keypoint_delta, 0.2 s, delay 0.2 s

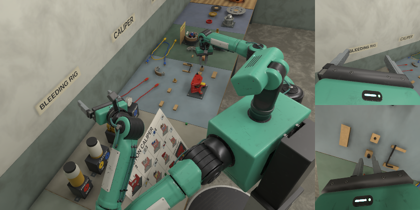R 265 1033 1431, 1 100 0, -99 1 -12, 27. L -257 600 640, -66 7 75, 74 22 64, 110. Base. Camera 1099, -4 71 70, 100 6 0

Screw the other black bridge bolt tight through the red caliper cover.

R499504500499501499499501499 L500500500 B500500500
